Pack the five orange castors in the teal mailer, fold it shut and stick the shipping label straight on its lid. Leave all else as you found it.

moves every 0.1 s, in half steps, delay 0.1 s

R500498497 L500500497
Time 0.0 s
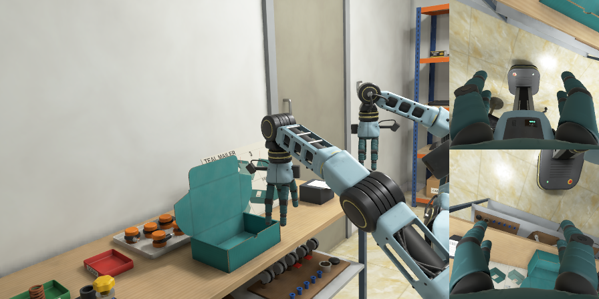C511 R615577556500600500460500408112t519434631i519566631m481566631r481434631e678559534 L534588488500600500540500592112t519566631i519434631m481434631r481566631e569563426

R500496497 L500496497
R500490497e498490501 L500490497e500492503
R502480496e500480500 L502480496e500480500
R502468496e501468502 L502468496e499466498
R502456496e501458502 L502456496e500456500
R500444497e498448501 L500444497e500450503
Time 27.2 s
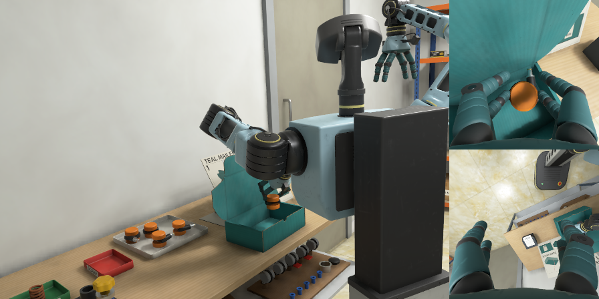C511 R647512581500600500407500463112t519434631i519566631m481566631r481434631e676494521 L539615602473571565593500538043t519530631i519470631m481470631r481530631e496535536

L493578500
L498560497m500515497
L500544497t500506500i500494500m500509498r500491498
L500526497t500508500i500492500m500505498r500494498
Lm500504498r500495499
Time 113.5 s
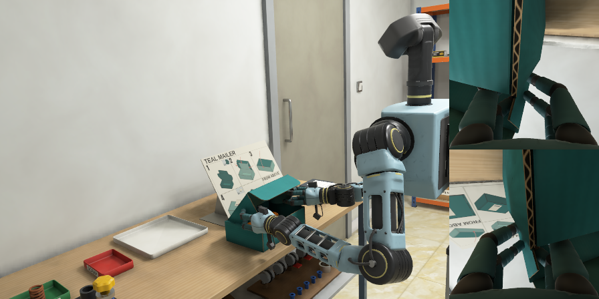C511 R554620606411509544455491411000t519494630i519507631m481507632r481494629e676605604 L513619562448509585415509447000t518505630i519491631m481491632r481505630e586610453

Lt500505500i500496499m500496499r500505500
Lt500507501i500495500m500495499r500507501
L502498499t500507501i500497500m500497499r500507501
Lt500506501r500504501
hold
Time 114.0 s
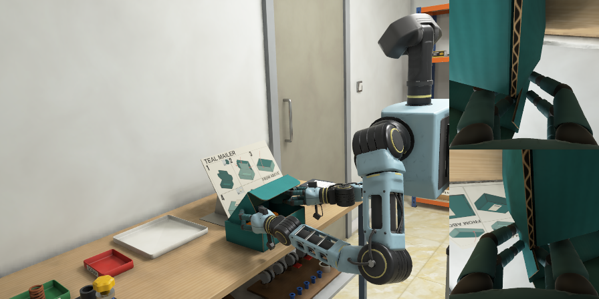C511 R554619606411509544455491411000t519494630i519507631m481507632r481494630e676605604 L513619562448509585415509448011t518513631i519486631m481486631r481512631e586610453

Lt500501500e506502505
Rt500510496i500476485 Lt500498500e516506513
Le528510522
Le536514531
L502500499e547516543
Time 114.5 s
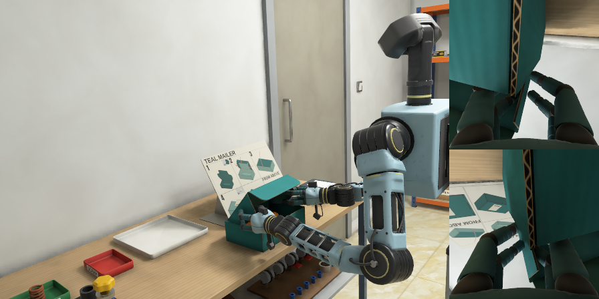C511 R554619606411509544455491411000t518494630i519507631m481507632r481494630e676605604 L513619562448509585415509448013t518515631i519486631m481486631r481514631e588611454

Le559518556
Le572518574
L507496495t500510500i500489500m500489500r500511500e571512570
L515494487503500500500t500522500i500477500m500477500r500523500e559502542
L531492471t500524500i500476500m500476500r500524500e549492500
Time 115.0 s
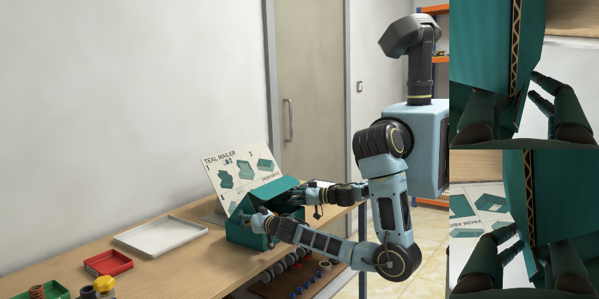C511 R554619606411509544455491411000t518494630i519507631m481507632r481494630e676605604 L513619562449509585415509448016t518516631i519484631m481484631r481516631e600614465

L545492449
L552490434500502500500t500507500
L545488429498504501500m500497500
Rm500472481r500516492 L534486437495508503500
L522480448489518505500
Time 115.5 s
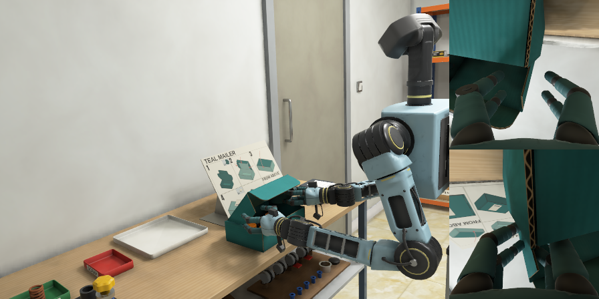C511 R554619606411509544455492411000t518494630i519507631m481507632r481494630e676605604 L520618554449508585415509448062t518540631i519461631m481461631r481539631e610611459

L515474462481526508500
L509468471478534511500
L508466480475538513500
L506464484473540514500
L505464489470540514500
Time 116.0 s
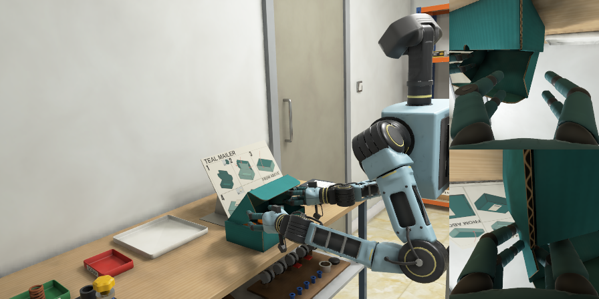C511 R554619606411509544455492411000t518494630i519507631m481507632r481494630e676605604 L524613544464517592407499463063t518540632i519460631m481461631r481539631e604607447

L505462489470540514500
L503462490472540512500
L503462490473540514500
L504462492473540514500
L505462494470540514500
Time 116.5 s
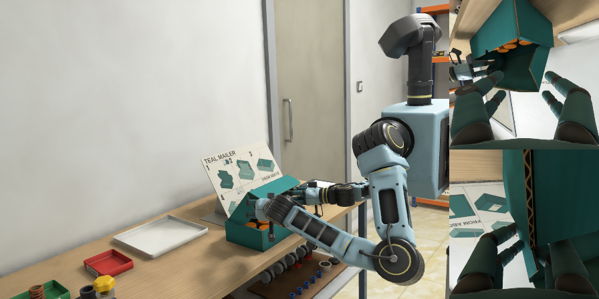C511 R554619606411509544455492411000t518494630i519507631m481507632r481494630e676605604 L525606542488533594401486492063t518540632i519460631m481461631r481539631e586602439

L507460495470538514500
Rm500471480 L507458500469538515500
L508456504468538513500
L510454510468538513500
L510450515465536513500
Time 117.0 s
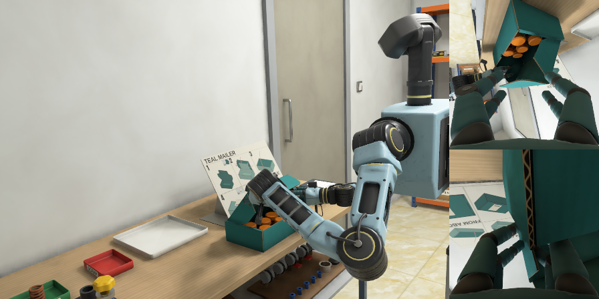C511 R554619606411509544455492411000t518494630i519507631m481507632r481494630e676605604 L527599542507550586404478520063t518540632i519460631m481461631r481539631e565594437

L512446524465532513500
L513440532462528512500e382406551
L514436544460522513500e391428584
L518438556457516516500e400450619
L521452568455512517500e416470648
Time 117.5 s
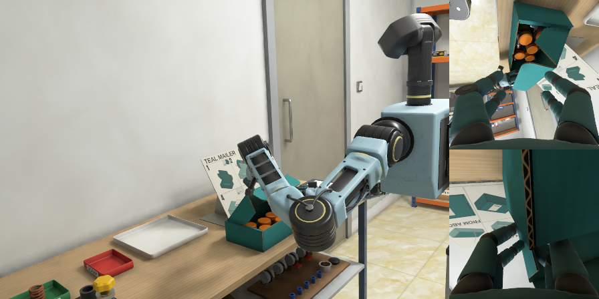C511 R554619606411509544455492411000t518494630i519507631m481507632r481494630e676605604 L529588547520573565415480549063t518540632i519460631m481461631r481539631e542577444

L524468576454510518500
L528488581455510519500
L530504581455510522500e467468655
L532520580455508522500e478452638
L531532576455508522500e487440627
